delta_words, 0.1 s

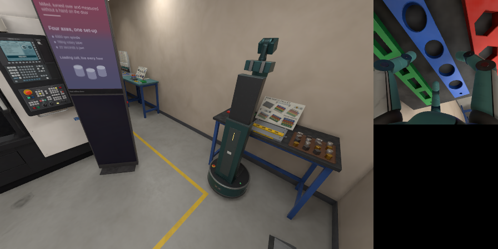R 801 740 1709, 0 100 0, -99 0 16, 93, tips 0 -54 153, 47 27 153, -48 27 152. Base. Camera 775, 2 50 87, 100 -4 0

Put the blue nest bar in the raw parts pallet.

R down 6 close 1t500500500i500499499m500500500 B500500500
